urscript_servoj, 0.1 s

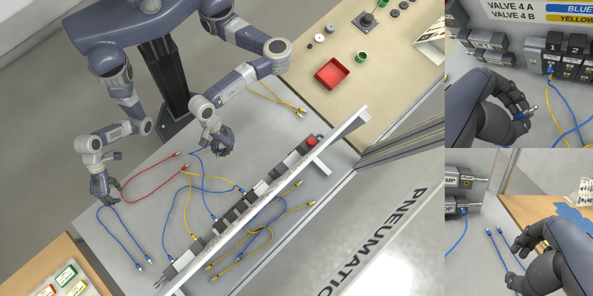R joints 31 23 23 119 17 -95 -5, 414 -456 1101, 32 8 -94, 77 -60 21, 27, tips 15 26 124, 24 68 126, 6 68 125, -10 41 66, -22 39 60. L joints 7 104 -90 90 76 -93 139, 491 -41 1164, 9 -39 -92, -64 -73 24, 9, tips 15 -35 124, 24 -59 125, 5 -59 124, -10 -43 56, -22 -42 51. Torso joints 691. Base. Camera 696 -152 2173, -20 13 -97, 53 85 0
servoj([0.5389, 0.4000, 0.3960, 2.0794, 0.2915, -1.6605, -0.0938]) # right
rq_move(184) # right
set_thumb([0.015, 0.026, 0.124]) # right
set_index([0.024, 0.068, 0.126]) # right
set_middle([0.006, 0.068, 0.125]) # right
set_ring([-0.010, 0.041, 0.066]) # right
set_little([-0.022, 0.039, 0.060]) # right
servoj([0.1293, 1.8197, -1.5795, 1.5754, 1.3253, -1.6275, 2.4252]) # left
rq_move(231) # left
set_thumb([0.015, -0.035, 0.124]) # left
set_index([0.024, -0.059, 0.125]) # left
set_middle([0.005, -0.059, 0.124]) # left
set_ring([-0.010, -0.043, 0.056]) # left
set_little([-0.022, -0.042, 0.051]) # left
set_torso([0.691])
set_base([0.000, 0.000, 0.0000])

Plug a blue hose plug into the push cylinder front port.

servoj([0.1354, 1.8183, -1.5710, 1.5604, 1.3605, -1.6416, 2.4474]) # left
rq_move(255) # left
set_thumb([0.017, -0.058, 0.115]) # left
set_index([0.022, -0.048, 0.121]) # left
set_middle([0.005, -0.047, 0.118]) # left
set_ring([-0.011, -0.042, 0.056]) # left
set_base([0.000, 0.000, -0.0002])
